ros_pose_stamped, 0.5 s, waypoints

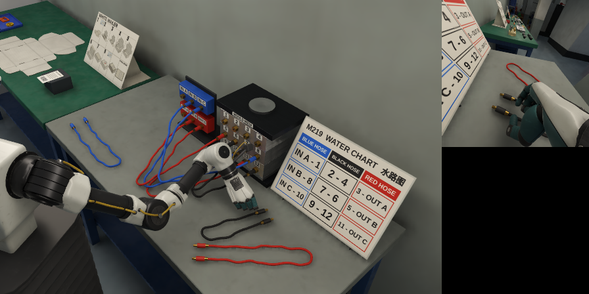R 454 -610 904, 25 -28 -93, -74 -67 0, 10, tips 17 29 106, 18 65 108, 6 44 75, -10 40 67, -22 39 59. Base. Camera -556 -851 2010, 73 26 -64, 34 -94 1
pose: {position: {x: 0.4538, y: -0.6104, z: 0.9035}, orientation: {x: 0.897, y: -0.397, z: 0.174, w: 0.080}}
gripper: {position: 0.0100}
thumb: {thumb_x: 0.0175, thumb_y: 0.0293, thumb_z: 0.1063}
index: {index_x: 0.0177, index_y: 0.0646, index_z: 0.1077}
middle: {middle_x: 0.0065, middle_y: 0.0439, middle_z: 0.0746}
ring: {ring_x: -0.0098, ring_y: 0.0405, ring_z: 0.0665}
little: {little_x: -0.0215, little_y: 0.0392, little_z: 0.0593}
base: {forward: 0.0000, left: 0.0000, turn_left: 0.000}

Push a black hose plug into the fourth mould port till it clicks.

pose: {position: {x: 0.4506, y: -0.6112, z: 0.9040}, orientation: {x: 0.897, y: -0.398, z: 0.176, w: 0.078}}
gripper: {position: 0.0096}
thumb: {thumb_x: 0.0175, thumb_y: 0.0293, thumb_z: 0.1070}
index: {index_x: 0.0171, index_y: 0.0646, index_z: 0.1080}
middle: {middle_x: 0.0064, middle_y: 0.0439, middle_z: 0.0749}
ring: {ring_x: -0.0099, ring_y: 0.0405, ring_z: 0.0666}
little: {little_x: -0.0214, little_y: 0.0393, little_z: 0.0592}
base: {forward: -0.0011, left: 0.0001, turn_left: -0.001}
